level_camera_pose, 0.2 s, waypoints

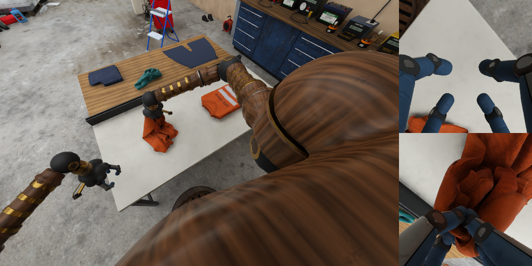R -318 766 585, -24 90 36, -83 0 -56, 7, tips 0 -8 181, 4 3 181, -5 18 180, -23 -1 172. L -507 781 150, 0 100 0, -83 0 -56, 59, tips 0 40 179, 39 0 179, 0 -39 179, -39 0 179. Base. Head -34 60. Camera 959, 0 87 49, 100 0 0
R420691396476590536417500444007t500500500i500500500m500500500r500500500 L373695287500600500417500444059t500500500i500500500m500500500r500500500 B500500500 E500500

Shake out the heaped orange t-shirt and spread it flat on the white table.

R417698401474589537417500444000t500535474i450497459m505453463r526500484 L373695287500600500417500444060
